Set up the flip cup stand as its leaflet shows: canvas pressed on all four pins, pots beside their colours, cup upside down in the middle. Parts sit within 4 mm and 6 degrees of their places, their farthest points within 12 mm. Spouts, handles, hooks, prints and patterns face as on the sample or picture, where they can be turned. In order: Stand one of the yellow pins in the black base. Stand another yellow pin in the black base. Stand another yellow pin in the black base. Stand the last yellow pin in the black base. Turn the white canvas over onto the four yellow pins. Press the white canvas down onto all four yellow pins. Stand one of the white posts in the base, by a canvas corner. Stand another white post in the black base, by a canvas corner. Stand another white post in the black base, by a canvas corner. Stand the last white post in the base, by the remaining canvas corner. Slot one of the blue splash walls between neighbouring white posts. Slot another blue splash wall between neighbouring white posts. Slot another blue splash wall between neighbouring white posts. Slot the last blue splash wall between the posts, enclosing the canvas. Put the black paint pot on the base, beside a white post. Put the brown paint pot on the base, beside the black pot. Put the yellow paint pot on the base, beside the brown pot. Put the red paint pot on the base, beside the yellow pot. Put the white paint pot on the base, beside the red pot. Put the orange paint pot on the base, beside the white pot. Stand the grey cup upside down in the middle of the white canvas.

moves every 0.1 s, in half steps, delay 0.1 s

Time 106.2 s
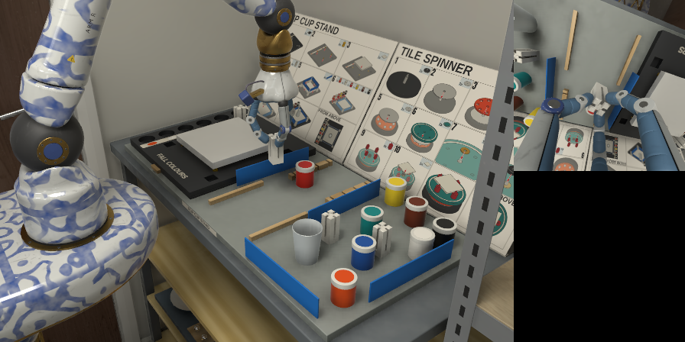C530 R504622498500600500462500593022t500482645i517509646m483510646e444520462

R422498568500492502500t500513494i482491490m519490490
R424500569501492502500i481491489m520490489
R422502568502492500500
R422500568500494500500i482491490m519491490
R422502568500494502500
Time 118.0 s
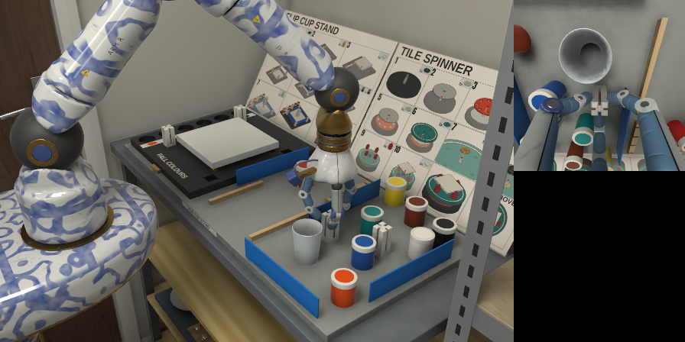C530 R531645456500600500488500599026t500480647i518511646m481511646e467532453

hold
hold
R500488500t500514493i482489489m517490490
R500472500t500519490i475485484m524486485
R500444502t500520490
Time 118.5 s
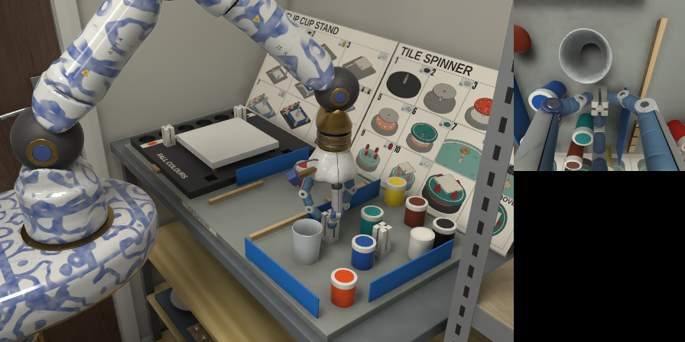C530 R531644456500600500488500599024t500481646i518511646m482510646e466532453

R499422506
R493420529i476484485m523488486
R489432555
R486458579500500502500
R482482592
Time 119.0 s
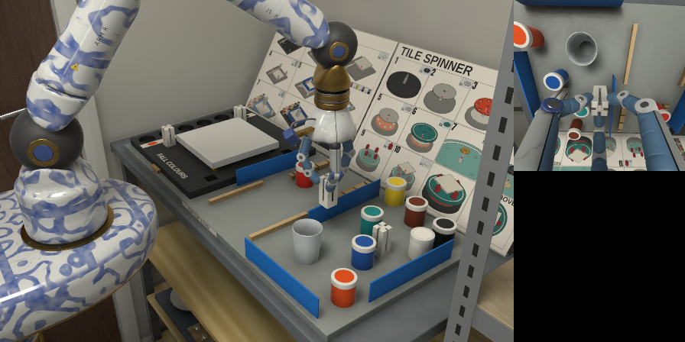C530 R529626463500600500488500599023t500481646i517511646m483510645e458526454

R483492599
R481494598
R479496598t500514494i483487490m516491492
R481496598i484487490m515492492
R481498598500500502500
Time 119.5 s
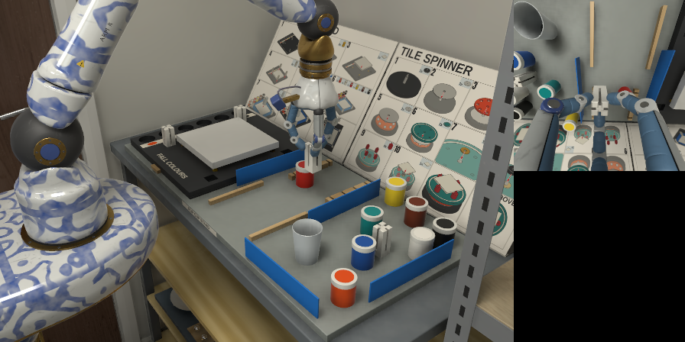C530 R524623489500600499488501599023t500481646i517511646m483510645e455526463

R481498598t500514493m516492492
R481500598
R481502598t500515492i482487489
R481504598t500516492m517491491
R481506598500502500500i481487489
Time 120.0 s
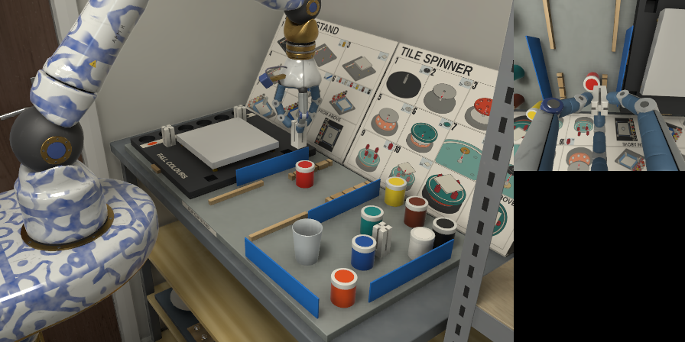C530 R519622516499600499488501599024t500481646i518510646m483510645e456531475

R482512594i481486488m518491490
R483524589t500517492i480486488m518490490
R488546561t500518491i479485487m520489489
R492564533t500520489i476484484m522488487
R497558512i476483484
